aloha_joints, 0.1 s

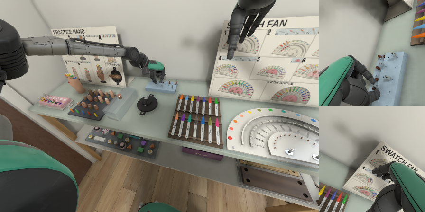R joints 111 17 -69 83 -120 97 -121, 602 4 257, 0 0 -100, 100 0 0, 96, tips 15 -12 123, 21 106 124, 4 106 125, -13 107 122, -28 104 102. L joints -46 130 38 85 122 -23 -26, 662 293 45, 18 9 -98, -79 61 -9, 6, tips 15 -32 125, 15 -62 126, 7 -44 74, -10 -40 66, -22 -39 59. Torso joints 162. Camera 182 37 403, 61 35 -71, 40 -91 -10
[-0.798, 2.262, 0.661, 1.489, 2.121, -0.405, -0.459, 0.06, 0.015, -0.032, 0.125, 0.015, -0.062, 0.126, 0.007, -0.044, 0.074, -0.010, -0.040, 0.066, -0.022, -0.039, 0.059, 1.934, 0.292, -1.203, 1.449, -2.089, 1.692, -2.110, 1.00, 0.015, -0.012, 0.123, 0.021, 0.106, 0.124, 0.004, 0.106, 0.125, -0.013, 0.107, 0.122, -0.028, 0.104, 0.102, 0.162]

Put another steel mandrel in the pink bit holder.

[-0.798, 2.262, 0.661, 1.489, 2.121, -0.405, -0.459, 0.01, 0.016, -0.038, 0.125, 0.016, -0.056, 0.126, 0.007, -0.044, 0.074, -0.010, -0.040, 0.065, -0.021, -0.039, 0.059, 1.934, 0.292, -1.203, 1.449, -2.089, 1.692, -2.110, 1.00, 0.015, -0.012, 0.123, 0.021, 0.106, 0.124, 0.004, 0.106, 0.125, -0.013, 0.107, 0.122, -0.028, 0.104, 0.102, 0.162]
